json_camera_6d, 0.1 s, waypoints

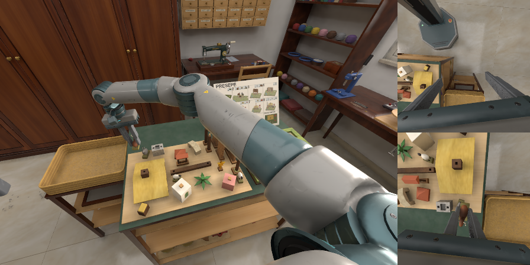R -301 47 743, 12 72 68, -98 18 -2, 23. L -467 135 300, 0 75 66, -89 30 -34, 128. Base. Head -27 41. Camera 1451, 0 -75 -66
{"right": {"position": [-0.301, 0.047, 0.743], "rotation": [0.136, 0.666, -0.733, -0.984, 0.179, -0.019], "gripper": 0.023}, "left": {"position": [-0.467, 0.135, 0.300], "rotation": [0.455, 0.592, -0.666, -0.891, 0.301, -0.341], "gripper": 0.128}, "base": [0.000, 0.000, 0.000], "head": [-0.471, 0.724]}

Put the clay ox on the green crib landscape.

{"right": {"position": [-0.234, -0.002, 0.712], "rotation": [-0.016, 0.667, -0.745, -0.993, 0.079, 0.092], "gripper": 0.014}, "left": {"position": [-0.467, 0.135, 0.300], "rotation": [0.455, 0.592, -0.665, -0.890, 0.300, -0.342], "gripper": 0.128}, "base": [0.000, 0.000, 0.000], "head": [-0.459, 0.724]}
